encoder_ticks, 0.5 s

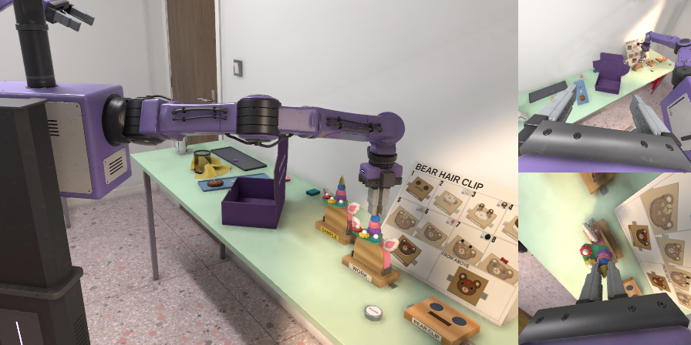R joints 65 110 95 59 78 95 -104, 181 -808 188, -1 0 -100, 38 -92 0, 14. L joints 135 58 88 97 129 79 -61, 438 111 638, 17 -87 -47, -98 -12 -15, 94. Torso joints 754. Base. Camera -854 -680 647, 93 16 -34, 17 -98 0
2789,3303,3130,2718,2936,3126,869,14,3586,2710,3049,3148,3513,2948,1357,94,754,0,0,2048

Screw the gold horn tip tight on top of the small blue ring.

2787,3299,3122,2712,2948,3120,1216,9,3586,2708,3049,3148,3513,2947,1358,94,754,0,0,2048
